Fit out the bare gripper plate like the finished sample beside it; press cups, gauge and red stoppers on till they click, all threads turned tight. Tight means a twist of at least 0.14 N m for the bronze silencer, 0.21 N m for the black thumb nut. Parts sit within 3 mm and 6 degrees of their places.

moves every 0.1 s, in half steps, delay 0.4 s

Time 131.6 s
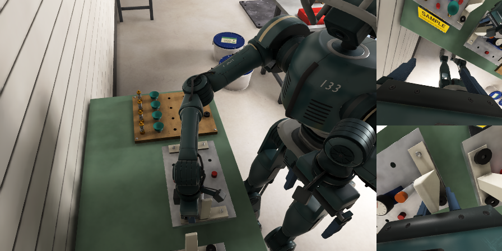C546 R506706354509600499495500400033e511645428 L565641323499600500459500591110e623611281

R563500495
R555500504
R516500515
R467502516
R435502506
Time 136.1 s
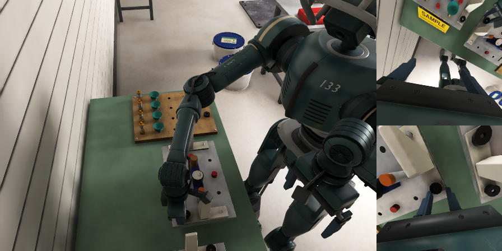C546 R501707353508600500495501400033e512644426 L565641323500600500459500591110e623611281

R447500496
R484500485
R533500484
R565500494
R557500503
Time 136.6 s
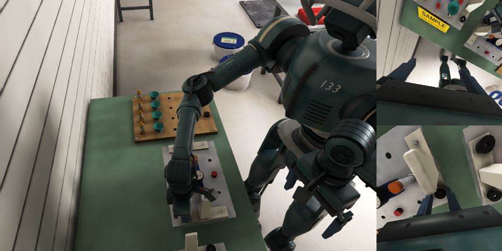C546 R500707354509600499495499400033e511645427 L565641323499600500459500591110e623611281

R519500515
R464502516
R435500506
R446500494
R484500485
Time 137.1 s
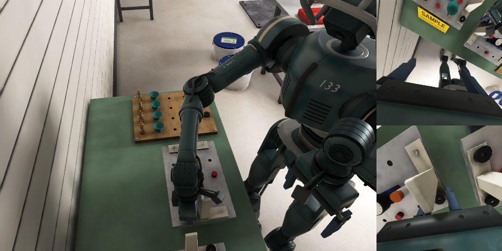C546 R506707353508600500495500400032e511646428 L565641323499600500459500591110e623611281

R535500485
R565500494
R564500501
R523500513
R467502516
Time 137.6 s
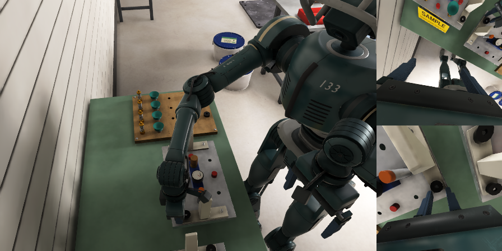C546 R497707353509600500495500400032e512644425 L565641323500600500459500591110e623611281

R435502506
R439502496
R477500487
R517498491501500511500
R533500503501500520500
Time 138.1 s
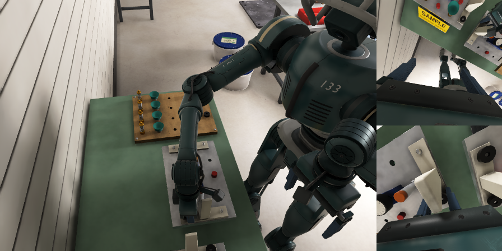C546 R502707354509600499496499400033e511645427 L566641323499600500459500591110e623611281

R529502504
hold
hold
R499500501500500500500
hold
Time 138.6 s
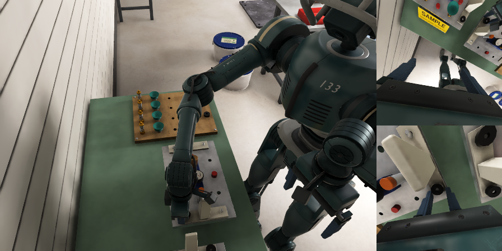C546 R501707353500600500496500400032e511644427 L565641323500600500459500591110e623611281

hold
R500500500500454500500
R500500500500416500487
R500500500500440500500
hold
